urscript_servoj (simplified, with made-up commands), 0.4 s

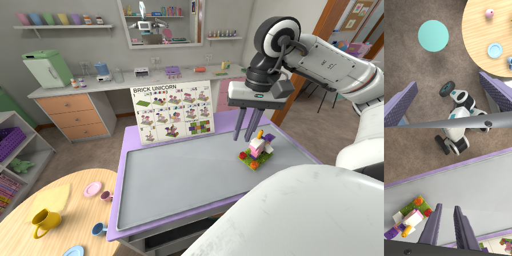R joints 107 87 -78 132 -70 111 94, 282 -357 243, 0 -1 -100, 72 69 0, 24. L joints -51 70 74 121 -90 114 -111, 255 500 180, 0 0 -100, 84 -55 0, 128. Torso joints 332. Base. Head -37 40. Camera 138 -51 530, 61 -46 -65, -60 -80 0
right: servoj([1.8605, 1.5260, -1.3574, 2.2994, -1.2192, 1.9320, 1.6428])
right: rq_move(206)
left: servoj([-0.8986, 1.2141, 1.2931, 2.1082, -1.5793, 1.9901, -1.9393])
left: rq_move(0)
set_torso([0.332])
set_base([0.000, 0.000, 0.0000])
set_head([-0.6481, 0.7015])

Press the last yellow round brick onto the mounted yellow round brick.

right: servoj([1.9844, 1.4346, -1.4963, 2.3467, -1.1783, 1.8647, 1.7802])
left: servoj([-0.8987, 1.2129, 1.2926, 2.1080, -1.5793, 1.9892, -1.9405])
set_base([0.000, 0.000, -0.0001])
set_head([-0.6463, 0.7016])
